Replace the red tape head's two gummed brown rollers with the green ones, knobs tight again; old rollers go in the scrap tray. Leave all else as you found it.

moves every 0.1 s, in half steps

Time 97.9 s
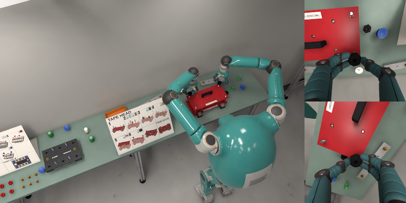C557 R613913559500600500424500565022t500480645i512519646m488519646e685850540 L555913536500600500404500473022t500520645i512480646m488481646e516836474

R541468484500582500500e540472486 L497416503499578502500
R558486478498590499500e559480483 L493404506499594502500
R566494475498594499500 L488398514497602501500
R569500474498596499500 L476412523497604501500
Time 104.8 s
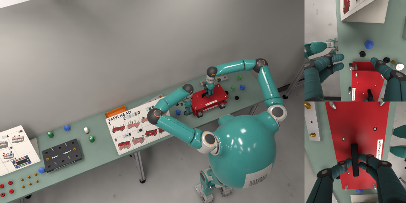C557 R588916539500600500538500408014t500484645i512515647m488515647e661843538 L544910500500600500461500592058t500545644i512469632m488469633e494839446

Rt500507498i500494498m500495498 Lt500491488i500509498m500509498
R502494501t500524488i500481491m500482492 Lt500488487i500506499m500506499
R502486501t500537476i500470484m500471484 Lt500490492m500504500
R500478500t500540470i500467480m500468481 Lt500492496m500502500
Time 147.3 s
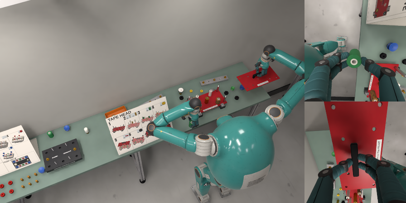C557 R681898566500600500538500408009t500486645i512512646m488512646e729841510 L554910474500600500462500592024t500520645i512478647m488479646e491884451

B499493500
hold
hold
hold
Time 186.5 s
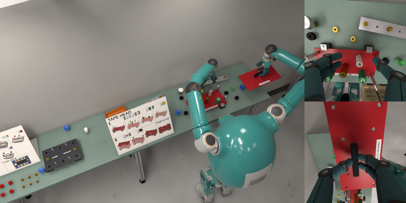C557 R684898568500600500538500408009t500487644i512512646m488513646e733841511 L588918558500600500592500538069t500550646i512464637m488463639e551844494

L467546538t500491495i500511490m500511489
L476554527t500491492i500510496m500510494
L484554517t500490489i500508499m500509498
L492550510t500488488m500506499
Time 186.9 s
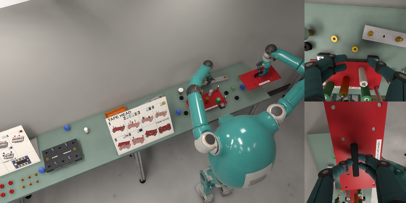C557 R684898568500600500538500408009t500487644i512512646m488513646e733841511 L584929563500600500592500538044t500536636i512476631m488475631e554853496

L498546506t500490492i500503500m500504500
L497538503t500492496
L500530500t500494499
L500516500t500495500
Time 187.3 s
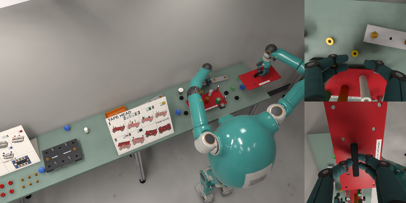C557 R684898568500600500538500408009t500487644i512512646m488513646e733841511 L584937564500600500592500538031t500526630i512478631m488478631e555859497

Lt500496500
hold
hold
L498520499
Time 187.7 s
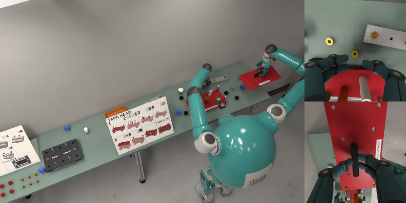C557 R684897568500600500538500408009t500487644i512512646m488513646e733841511 L584937564500600500592500538028t500523630i512478631m488478631e555859497

L497540501
L497548501
L499538502500500500500
L500530500
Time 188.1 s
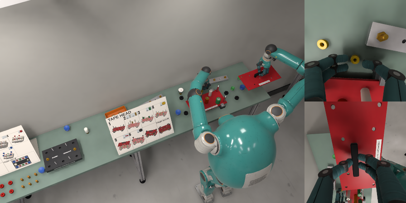C557 R684898568500600500538500408009t500487644i512512646m488513646e732841511 L583946564500600500592500539028t500523630i512478631m488478631e556865497

L500520500
L501510498
hold
hold
hold
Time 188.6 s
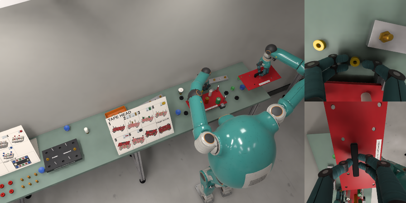C557 R684898568500600500538500408009t500487644i512512646m488513646e733841511 L583948564500600500592500539028t500523630i512478631m488478631e557867497

L500500500
Lt500496500i500505500m500505500
hold
Li500505500m500505500
Lt500497500i500505500m500505500
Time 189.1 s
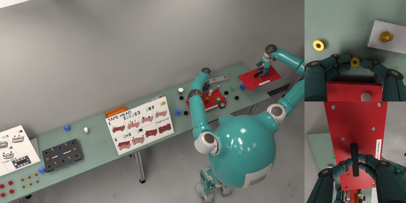C557 R684898568500600500538500408009t500487644i512512646m488513646e733841511 L583948564500600500592500539020t500520630i512483631m488483631e557867497

Lt500497500i500505500m500505500
Lt500497500i500505500m500505500
Lt500496500i500505500m500505500
Lt500500499i500501499m500501499
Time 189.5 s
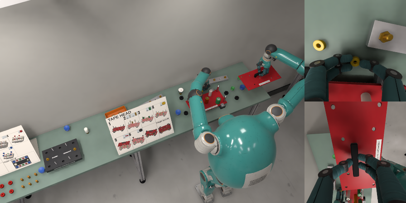C557 R684898568500600500538500408009t500487644i512512646m488513646e733841511 L583948564500600500592500539014t500518630i512486631m488487631e557867498

Lt500498498i500502499m500502499
Lt500496497i500503498m500503498
Lt500495497i500504498m500504498
hold
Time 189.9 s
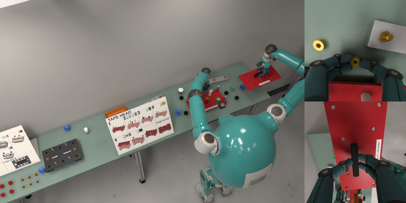C557 R684898568500600500538500408009t500487644i512512646m488513646e732841511 L583948564500600500592500539013t500517629i512486631m488487631e557867497

L500494500t500495498i500506497m500505498
L500486500
L500470500500494500500
L499456497500484500500
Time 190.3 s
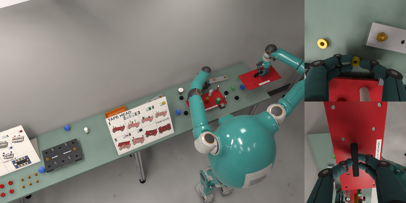C557 R684898568500600500538500408009t500487644i512512646m488513646e732841511 L583945564500600500592500540013t500517629i512487631m488487631e556865497

L502436494500466500500
L507416488500442500500e489430495
L521406474500422500500
L538408455501410498500
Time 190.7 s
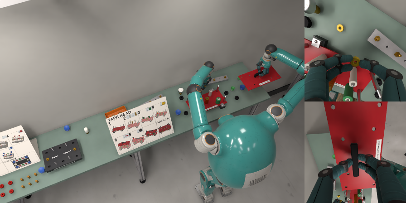C557 R684898568500600500538500408009t500487644i512512646m488513646e733841511 L587926560500600500563500578013t500517629i512487631m488487631e554851496

L554424436503406499500e497402475
L565456420501406498500e513408473
L570482412501408498500
L569496414500410500500
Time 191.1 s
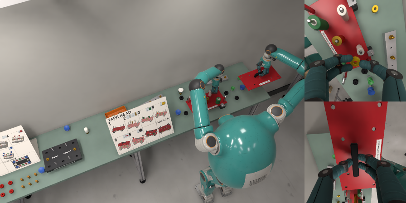C557 R684898568500600500538500408009t500487644i512512646m488513646e732841511 L601918543500600501499499600013t500517629i512487631m488487631e555831491

L563502424498420499500
L546516445499442497500
L526526467501464498500
L510518485
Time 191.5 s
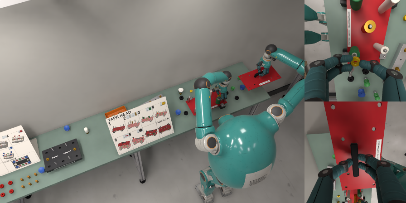C557 R684898568500600500538500408009t500487644i512512646m488513646e732841511 L609921533500600500462500592013t500517629i512487631m488487631e562825488

hold
L500498500498500499500
hold
L500500500500500500500
hold
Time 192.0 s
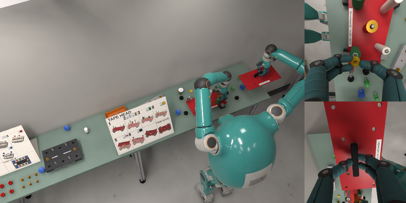C557 R684898568500600500538500408009t500487644i512512646m488513646e733841511 L609921532500600500461500592013t500517629i512487631m488487631e562825488

L500502500
L500510500
L502516501
L502518501
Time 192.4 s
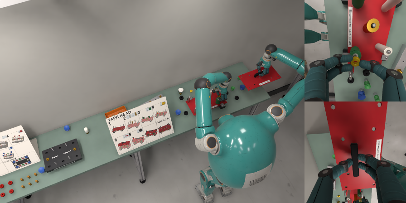C557 R684898568500600500538500408009t500487644i512512646m488513646e733841511 L610924533500600500461500592013t500517629i512487631m488487631e563826489

L500518500
L498520499
L498518499
L500522500
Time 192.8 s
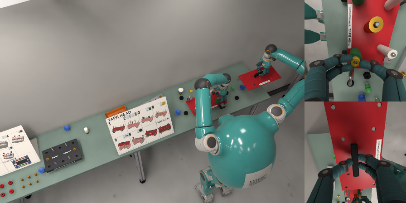C557 R684898568500600500538500408009t500487644i512512646m488513646e733841511 L609928533500600500461500592013t500517629i512486631m488488631e563828490

L502516501
Rm500466479
L500504500
hold
hold
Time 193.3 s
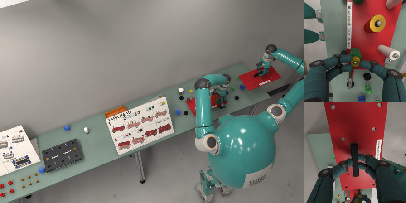C557 R684897568500600500538500408009t500487644i512512646m488513646e733841511 L610929533500600500461500592013t500517629i512486631m488488631e563829490

Lt500497499i500504498m500503498
L500502500t500499500i500501500m500501500
Lt500501500i500499500m500499500
L500500500t500503500i500497500m500497500
L500488500t500504500i500496500m500496500
L500470500t500506500i500493500m500492500
L492452503500494500500t500504500i500494500m500492500
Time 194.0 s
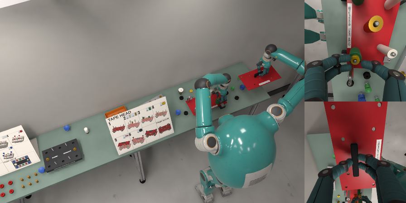C557 R684898568500600500538500408009t500487644i512512646m488513646e733841511 L610927533500600500461500592019t500521629i512483631m488485631e563828489

L480444511500484500500t500502500
L452458532500474500500m500497500
L425482552500468500500
L405496563500464500500
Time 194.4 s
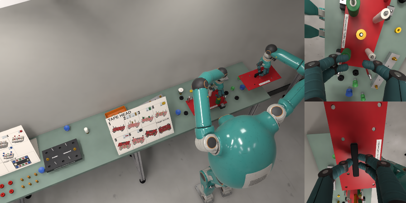C557 R684898568500600500538500408009t500487644i512512646m488513646e733841511 L600918539500600500446500584028t500524629i512478631m488478631e558825488

L399498567500462500500
L401498568500462500500
L402502566502462501500
L405514565502462501500
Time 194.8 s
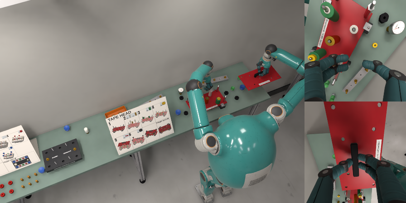C557 R684897568500600500538500408009t500487644i512512646m488513646e733841511 L579918554500600500425500566028t500524629i512478631m488478631e550832490

L412532562502464501500
L436558547502466501500
L458574528502470501500
L481572514502478501500
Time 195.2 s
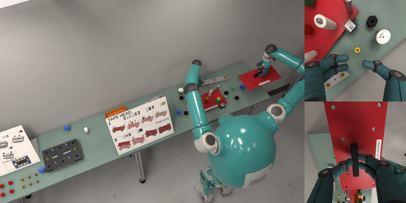C557 R684898568500600500538500408009t500487644i512512646m488513646e733841511 L564929564500600500410500544028t500524629i512478631m488478631e549847495

L494556504502484501500
L500532500
hold
hold
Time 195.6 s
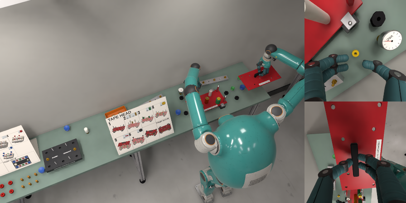C557 R684897568500600500538500408009t500487644i512512646m488513646e733841511 L563937565500600500407500538028t500524629i512478631m488478631e550852496

L501500498500500500500
L500502500
L498520499
L497540497
L497546497
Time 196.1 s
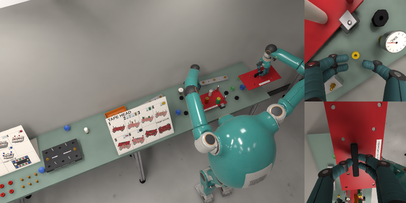C557 R684898568500600500538500408009t500487644i512512646m488513646e732841511 L563940565500600500407500538028t500524629i512478631m488478631e550855496

L498538499
L500528500
L500520500
hold
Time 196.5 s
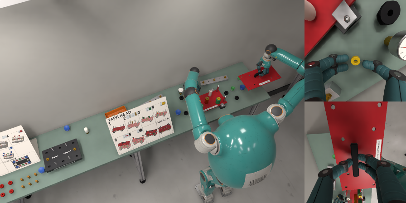C557 R684898568500600500538500408009t500487644i512512646m488513646e733841511 L563947565500600500407500538028t500524629i512478631m488478631e550860497

L500504500
hold
hold
Lt500494500i500505500m500504500
Lm500505500
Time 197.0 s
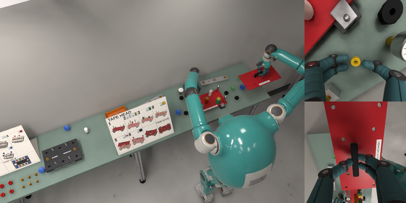C557 R684898568500600500538500408009t500487644i512512646m488513646e733841511 L563949564500600500407500538028t500523629i512478631m488478631e550860497

Li500505500m500505500
Lt500497500i500506500m500505500
Lt500498500i500506500m500505500
Lt500498500i500506500m500505500
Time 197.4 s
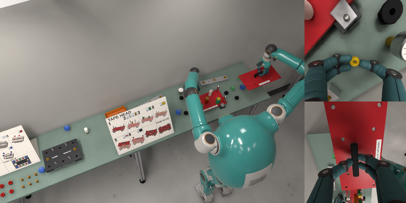C557 R684898568500600500538500408009t500487644i512512646m488513646e733841511 L563948565500600500407500538015t500517630i512486631m488485631e550860497

Lt500502500i500501499m500505500
Lt500500499i500502498m500501499
Lt500497498i500503498m500501498
Lt500496498
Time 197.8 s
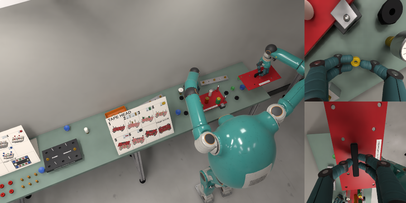C557 R684898568500600500538500408009t500487644i512512646m488513646e733841511 L563948565500600500407500538014t500518629i512487630m488487630e550860497

L498498499m500501499
L500492500t500496499i500504499m500502500
L500482500i500504498m500503499
L501466498500502500500e501470498
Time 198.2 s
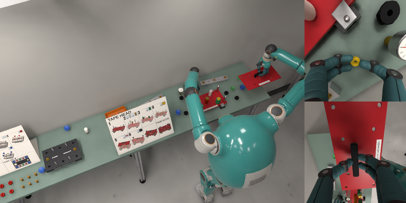C557 R684898568500600500538500408009t500487644i512512646m488513646e732841511 L563947565500600500407500538013t500517629i512487631m488486631e550859496

L502454496500508500500t500496498i500505498e499460497
L500436494500518500500
L502422484498526499500
L509410463498534499500
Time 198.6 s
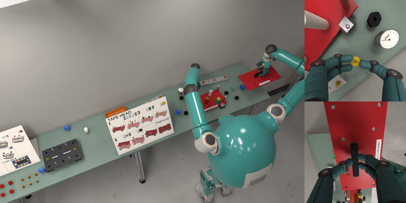C557 R684898568500600500538500408009t500487644i512512646m488513646e733841511 L563933563500600500413500549013t500517630i512487631m488486630e548848494

L518412440500540500500i500505497m500504499
L525430417500542500500t500495498
L529456397497542501500t500495497m500504498
L531480387497542501500i500506497
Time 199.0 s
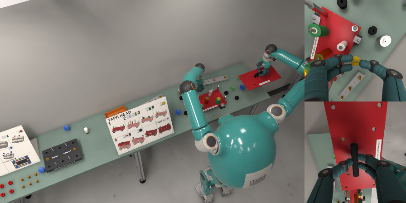C557 R684897568500600500538500408009t500487644i512512646m488513646e733841511 L567919549500600501429499570013t500517630i512488631m488487631e540827485

L533494386498542499500
L530500394498540499500e486450460
L527504407498534499500
L518516434497524501500
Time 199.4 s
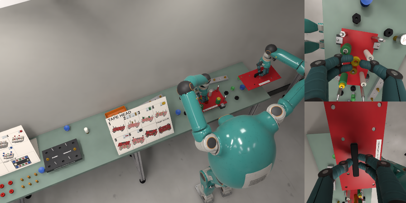C557 R684898568500600500538500408009t500487644i512512646m488513646e733841511 L574917526500600501453499588013t500517630i512488631m488487631e537815476

L512526460498514499500
L505520483498508499500
hold
hold
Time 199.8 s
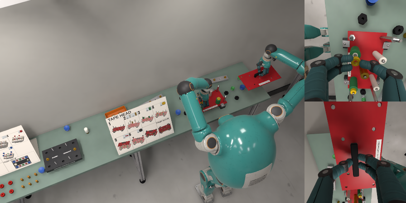C557 R684898568500600500538500408009t500487644i512512646m488513646e733841511 L576921519500600500462500592013t500517630i512488631m488487631e537815476

L501500498
L501502498
L500508500
L502516501
L502518501
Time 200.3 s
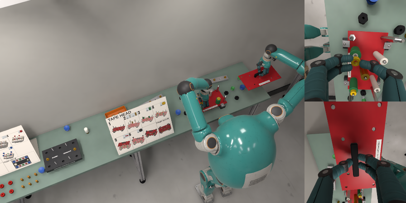C557 R684898568500600500538500408009t500487644i512512646m488513646e733841511 L577923519500600500462500592013t500517630i512488631m488487631e537816476

L500518500
L500518500
L500520500
L500524500
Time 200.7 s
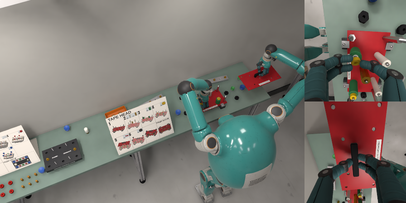C557 R684897567500600500538500408009t500487644i512512646m488513646e733841511 L577926519500600500462500592013t500518629i512487630m488487630e538818478

L500526500t500494498i500506498m500502500
L502524501i500506499m500504499
hold
hold
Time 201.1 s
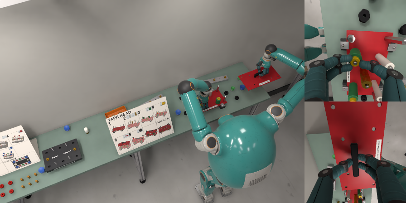C557 R684898568500600500538500408009t500487644i512512646m488513646e732841511 L576929519500600500462500592013t500517628i512486631m488487631e538819479

Li500508496
Lt500497500i500506497m500503498
L503504499t500499500i500502499m500501499
Lt500501500i500499500m500499500
Lt500502500i500498500m500498500
R500494500 L501498498t500504500i500496500m500496500
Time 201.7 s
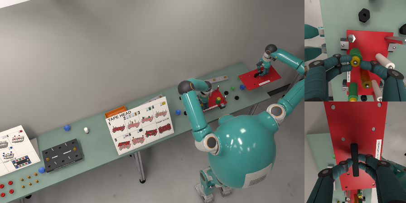C557 R684898568500600500538500408009t500487644i512512646m488513646e733841511 L577929519500600500462500592015t500518628i512485631m488486631e538819479

L501470498t500505500i500495500m500495500
R496494498 L497440497t500507501i500492500m500492500
R481496492 L477420487t500503501i500494499m500493500
R464498488 L453420472
